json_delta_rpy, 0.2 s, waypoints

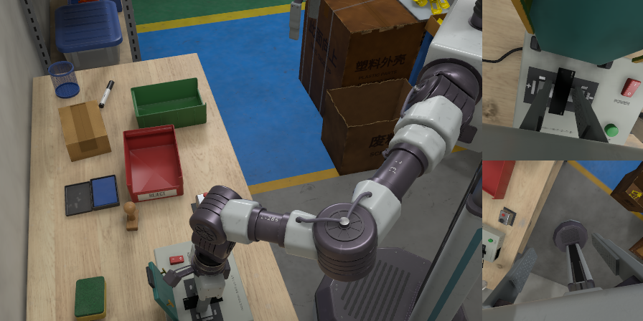R 445 14 428, 0 0 -100, 0 -100 0, 104. L 385 618 78, 14 15 -98, 70 -71 0, 37. Camera 34 1050 1066, 35 -61 -71, -87 -49 0

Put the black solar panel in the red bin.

{"right": {"position": {"x": 0.3, "y": 0.1, "z": -0.3}}, "left": {"position": {"x": -0.3, "y": 0.0, "z": -3.0}, "rotation": {"roll": -0.1, "pitch": 0.1, "yaw": 0.0}, "grip": 0.20}}
